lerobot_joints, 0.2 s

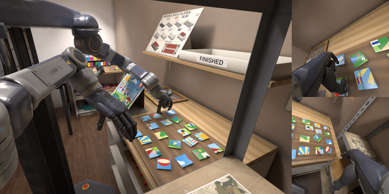R joints 32 77 -96 136 40 -103 98, 343 -80 174, 0 0 -100, 100 0 0, 96, tips 15 -12 123, 21 106 124, 4 106 125, -13 107 122, -28 104 102. L joints 67 61 -107 104 21 -92 104, 447 333 39, 0 1 -100, -52 -85 0, 36, tips 15 -12 112, 15 -82 113, 6 -44 74, -10 -40 66, -22 -39 59. Torso joints 624. Base. Camera 535 -444 458, -23 89 -39, 97 26 1
{"right_j1.pos": 31.7, "right_j2.pos": 77.2, "right_j3.pos": -95.5, "right_j4.pos": 135.7, "right_j5.pos": 40.4, "right_j6.pos": -102.6, "right_j7.pos": 98.2, "right_grip.pos": 100, "right_thumb_x.pos": 15.0, "right_thumb_y.pos": -12.0, "right_thumb_z.pos": 123.1, "right_index_x.pos": 21.1, "right_index_y.pos": 105.7, "right_index_z.pos": 124.2, "right_middle_x.pos": 3.9, "right_middle_y.pos": 106.3, "right_middle_z.pos": 125.3, "right_ring_x.pos": -12.6, "right_ring_y.pos": 106.7, "right_ring_z.pos": 121.6, "right_little_x.pos": -28.1, "right_little_y.pos": 104.4, "right_little_z.pos": 102.2, "left_j1.pos": 66.5, "left_j2.pos": 61.0, "left_j3.pos": -106.5, "left_j4.pos": 103.8, "left_j5.pos": 21.4, "left_j6.pos": -91.8, "left_j7.pos": 104.0, "left_grip.pos": 37, "left_thumb_x.pos": 15.5, "left_thumb_y.pos": -12.0, "left_thumb_z.pos": 111.9, "left_index_x.pos": 15.3, "left_index_y.pos": -81.8, "left_index_z.pos": 112.6, "left_middle_x.pos": 6.1, "left_middle_y.pos": -43.6, "left_middle_z.pos": 74.1, "left_ring_x.pos": -10.0, "left_ring_y.pos": -40.1, "left_ring_z.pos": 65.9, "left_little_x.pos": -21.7, "left_little_y.pos": -38.7, "left_little_z.pos": 59.5, "t1.pos": 623.9, "forward.pos": 0.0, "left.pos": 0.0, "turn_left.pos": 0.0}

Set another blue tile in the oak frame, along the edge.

{"right_j1.pos": 31.6, "right_j2.pos": 77.4, "right_j3.pos": -95.3, "right_j4.pos": 135.7, "right_j5.pos": 40.7, "right_j6.pos": -102.7, "right_j7.pos": 98.1, "right_grip.pos": 100, "right_thumb_x.pos": 14.9, "right_thumb_y.pos": -12.0, "right_thumb_z.pos": 123.1, "right_index_x.pos": 21.1, "right_index_y.pos": 105.6, "right_index_z.pos": 124.2, "right_middle_x.pos": 3.9, "right_middle_y.pos": 106.3, "right_middle_z.pos": 125.3, "right_ring_x.pos": -12.6, "right_ring_y.pos": 106.7, "right_ring_z.pos": 121.6, "right_little_x.pos": -28.1, "right_little_y.pos": 104.3, "right_little_z.pos": 102.2, "left_j1.pos": 72.6, "left_j2.pos": 61.2, "left_j3.pos": -117.2, "left_j4.pos": 115.9, "left_j5.pos": 15.8, "left_j6.pos": -90.2, "left_j7.pos": 104.8, "left_grip.pos": 38, "left_thumb_x.pos": 15.6, "left_thumb_y.pos": -11.5, "left_thumb_z.pos": 111.8, "left_index_x.pos": 15.2, "left_index_y.pos": -82.3, "left_index_z.pos": 112.6, "left_middle_x.pos": 6.1, "left_middle_y.pos": -43.6, "left_middle_z.pos": 73.8, "left_ring_x.pos": -10.1, "left_ring_y.pos": -40.0, "left_ring_z.pos": 65.9, "left_little_x.pos": -21.5, "left_little_y.pos": -38.7, "left_little_z.pos": 59.5, "t1.pos": 623.0, "forward.pos": 0.0, "left.pos": -0.2, "turn_left.pos": 0.0}
